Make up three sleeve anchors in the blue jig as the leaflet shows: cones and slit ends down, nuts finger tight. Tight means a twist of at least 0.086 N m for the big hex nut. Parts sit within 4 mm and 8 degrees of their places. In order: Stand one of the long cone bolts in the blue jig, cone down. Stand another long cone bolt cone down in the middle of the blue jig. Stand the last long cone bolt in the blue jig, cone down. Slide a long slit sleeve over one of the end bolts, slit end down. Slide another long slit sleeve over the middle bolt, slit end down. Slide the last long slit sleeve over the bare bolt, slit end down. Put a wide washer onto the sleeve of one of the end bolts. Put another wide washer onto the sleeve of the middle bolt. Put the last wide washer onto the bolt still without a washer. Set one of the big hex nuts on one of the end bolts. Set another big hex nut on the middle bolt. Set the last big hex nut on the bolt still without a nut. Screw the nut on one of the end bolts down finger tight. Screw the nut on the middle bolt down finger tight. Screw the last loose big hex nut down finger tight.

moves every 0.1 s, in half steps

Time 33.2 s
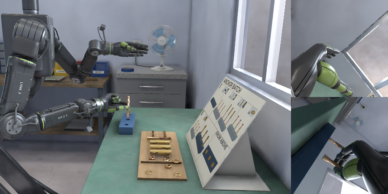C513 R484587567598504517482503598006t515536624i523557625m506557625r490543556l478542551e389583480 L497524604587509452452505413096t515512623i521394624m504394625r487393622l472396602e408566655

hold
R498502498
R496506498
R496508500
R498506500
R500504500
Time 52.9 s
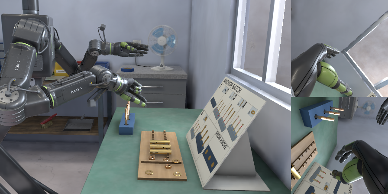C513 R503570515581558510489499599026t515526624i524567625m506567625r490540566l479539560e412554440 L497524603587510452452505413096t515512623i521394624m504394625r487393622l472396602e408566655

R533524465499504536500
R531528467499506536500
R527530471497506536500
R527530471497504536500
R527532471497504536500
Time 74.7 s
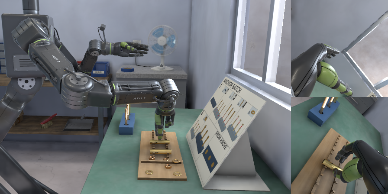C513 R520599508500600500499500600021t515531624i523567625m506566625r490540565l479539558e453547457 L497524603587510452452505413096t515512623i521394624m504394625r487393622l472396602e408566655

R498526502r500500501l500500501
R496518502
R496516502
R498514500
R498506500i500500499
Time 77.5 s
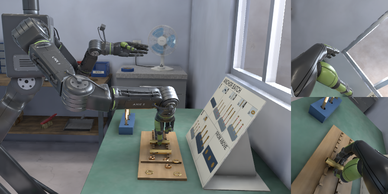C513 R520604508500600501499499600012t515531624i524558625m506558625r490540564l479539557e453549459 L497524603587510452452505413096t515512623i521394624m504394625r487393622l472396602e408566655

Rt502521493i498490496m499490495r500500497
Rm499490496r500500497l500500498
Rr500500497l500500498
R498496500
Rr500501497l500501498
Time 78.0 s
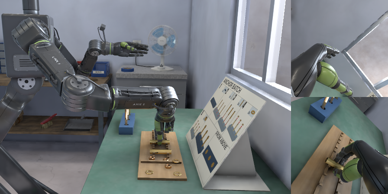C513 R520604508500600501499499600011t515531624i524558625m506558625r490540560l479540554e453549459 L497524603587510452452505413096t515512623i521394624m504394625r487393622l472396602e408566655

hold
hold
Rr499501498l500501499
R498492502
R498486502
R498482502r500502499
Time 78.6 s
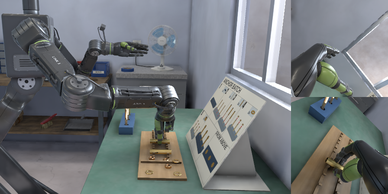C513 R520603508500600501499499600011t515531624i524558625m506558625r490542556l478542551e453549458 L497524603587510452452505413096t515512623i521394624m504394625r487393622l472396602e408566655

R498480500
R498470500
R498460502e506482490
R498460502
R498464502
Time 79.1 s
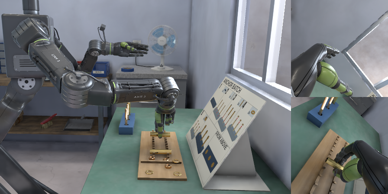C513 R520595508500600501499499600011t515531624i524558625m506558625r490543556l478542551e454546456 L497524603587510452452505413096t515512623i521394624m504394625r487393622l472396602e408566655

R498476502
hold
hold
hold
R494482506498502492500
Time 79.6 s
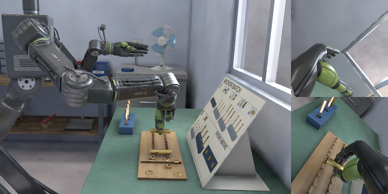C513 R520592508501600500500500600011t515531624i524558625m506558625r490543556l478542551e454545456 L497524603587510452452505413096t515512623i521394624m504394625r487393622l472396602e408566655

R490464510497502482500
R486446514497502474500 L494502506500506504500
R483436519497502468500 L492508512500514510500
R481434523497502466500 L493512518500522516500
R479438527497502466500 L491516520501526518500
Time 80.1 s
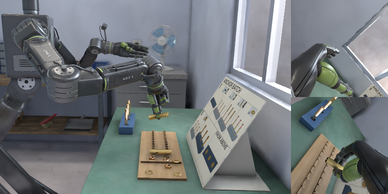C513 R517578512528596497502502600011t515531624i524558625m506558625r490543556l478542551e447540446 L496526605580517442441501419096t515512623i521394624m504394625r487393622l472396602e404563661

R477446531497504466500 L491518520501528520500
R473454535497504464500 L491518518501530520500e466440563
R469466541497502464500 L491518518501530520500
R465474547497502464500 L491518520501528522500
R464484553495502466500 L491520520501528522500
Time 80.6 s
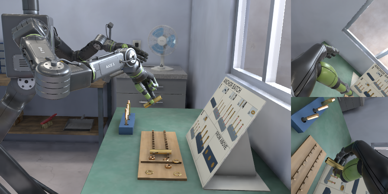C513 R511568523558581493507504600011t515531624i524558625m506558625r490543556l478542551e441537441 L493532609557531424423488438096t515512623i521394624m504394625r487393622l472396602e395548677

R462490555495502466500 L491520520501530522500
R460496559497502464500 L493522520501530522500
R458500561497502464500 L493522520501530520500
R458502561495502464500 L491524518501528520500
R460502561495502462500 L491524518501528522500
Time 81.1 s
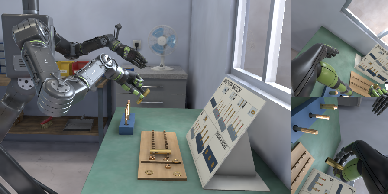C513 R501567539581558489510505599011t515531624i524558625m506558625r490543556l478542551e440551449 L490540614527539412413472460096t515512623i521394624m504394625r487393622l472396602e391535684

R460502561495502462500 L491528518501530522500
R462502561495502464500t501521493l500500499 L491530518501530520500
R462504559495504464500 L488532516501530520500
R460504559497504462500 L488534516501530520500
R462504559497502462500 L489538518503530520500
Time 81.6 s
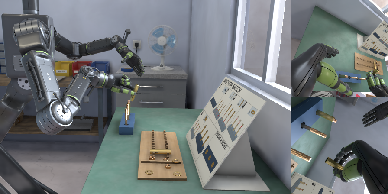C513 R491567556595528485515503599011t514531624i524558625m506558625r490543556l478542550e432572466 L487549620494542409412455485096t515512623i521394624m504394625r487393622l472396602e395535683

R462504559495502462500 L487542520503530520500
R466508553495502464500 L487544520501528520500
R467514549497502468500e465528543 L487546520501528522500
R477524531497500480500 L487544518503528520500
R488532512500500490500 L488542516503526518500
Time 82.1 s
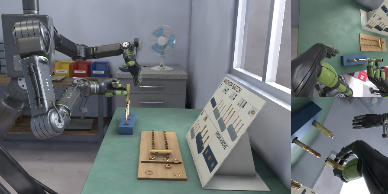C513 R484571568598503482517502598011t514531624i524558625m506558625r490543556l478542550e422581479 L482561626463538415421439507096t515512623i521394624m504394625r487393622l472396602e404538679

R496522500 L490532512502520514500
L492522506500514510500
L496510502
hold
hold
hold
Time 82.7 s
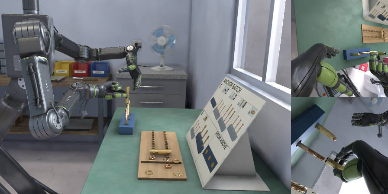C513 R484573568598502482518502598011t514531624i524558625m506558625r490543556l478542550e421582479 L481566628454536419426434513096t515512623i521394624m504394625r487393622l472396602e408539676

hold
hold
R502498494 L498496496
L496494496
R500498496
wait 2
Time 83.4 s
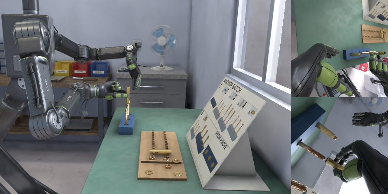C513 R484573567598502482518502598011t514531624i524558625m506558625r490543556l478542550e421581478 L481565628454536419426434513096t515512623i521394624m504394625r487393622l472396602e408539676

R502500496502500496500
R504504494506500492500
R500506494
R496504496502500498500
R496504498
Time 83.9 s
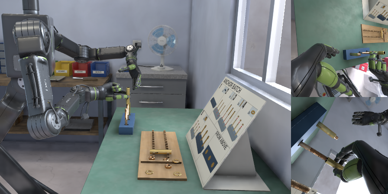C513 R484574567598498482518499598011t514531624i524558625m506558625r490543556l478542550e420581477 L481565628454536419426434513096t515512623i521394624m504394625r487393622l472396602e408539676

R498506498
R498510498
R498514498
R498524498
R500536498
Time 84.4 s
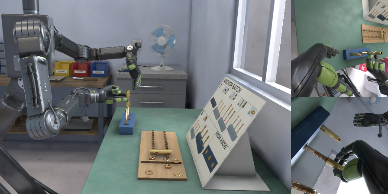C513 R484578567598498482518498598011t514531624i524558625m506558625r490543556l478542550e419581477 L481565628454536419426434513096t515512623i521394624m504394625r487393622l472396602e408539676

R500546498
R498548498
R498542498e500500502
R498534498e504500502
R500522498
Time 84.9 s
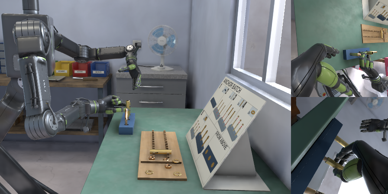C513 R485589567598498483517498598011t514531624i524558625m506558625r490543556l478542550e418582477 L481565628454536419426434513096t515512623i521394624m504394625r487393622l472396602e408539676

R498514498
R498506498
hold
hold
hold
R500498500
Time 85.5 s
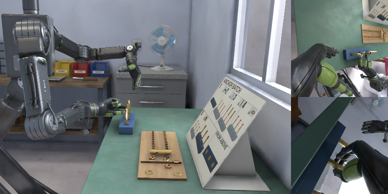C513 R485592567598498483517498598011t514531624i524558625m506558625r490543556l478542550e417582478 L481565628454536419426434513096t515512623i521394624m504394625r487393622l472396602e408539676

R502498502
R502502500
R500504498
R498506498
R498506498
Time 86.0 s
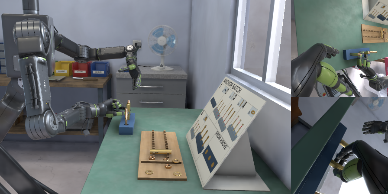C513 R485593568598498483517498598011t514531624i524558625m506558625r490543556l478542550e417582478 L481565628454536419426434513096t515512623i521394624m504394625r487393622l472396602e408539676

hold
hold
hold
R498502498
R498508498
R498510498
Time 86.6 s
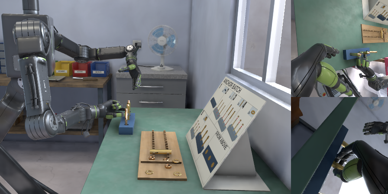C513 R485595568598498483517498598011t514531624i524558625m506558625r490543556l478542550e417582478 L481565628454536419426434513096t515512623i521394624m504394625r487393622l472396602e408539676

R500508498t503521492i498490496
R500504498
hold
hold
Rt501511497i499495498m500495498
Rt500500501i500499500m500499500
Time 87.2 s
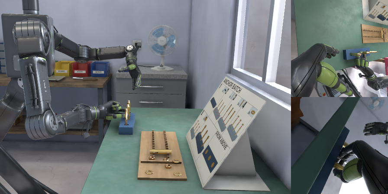C513 R485596568598498483517498598012t514531624i524558625m506558625r490543556l478542550e417582479 L481565628454536419426434513096t515512623i521394624m504394625r487393622l472396602e408539676

Rt500498500i500502500m500502500
Rt500497500i500504500m500504500
Rt501494499i500509500m500510499r500499502l500499501
Rm500509500r500496504l501498505
Rt501499500m500505500r500499505l501499504
